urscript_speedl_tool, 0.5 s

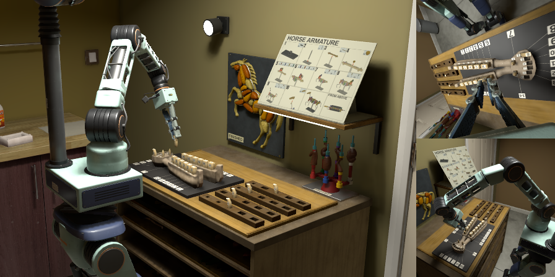R -129 589 2140, 30 88 -37, -54 48 69, 12. Base. Camera 767, 0 27 96, 100 -1 0

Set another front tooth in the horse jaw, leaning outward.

speedl(in_tool([0.042, 0.190, -0.055, 0.01, 0.00, 0.00]), a=5)
rq_move(255)
set_base([0.000, 0.000, 0.000])
